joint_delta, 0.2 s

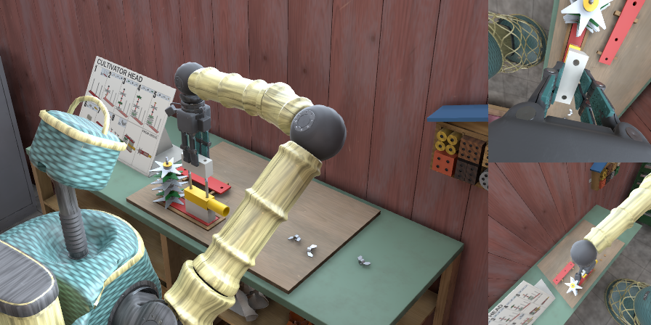R joints 135 18 74 105 -48 -82 -8, 561 107 228, -2 0 -100, 100 -8 -2, 30. Torso joints 472. Camera -588 -949 1194, 67 52 -54, 60 -80 -3

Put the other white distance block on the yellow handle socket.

R499500498504498505502490
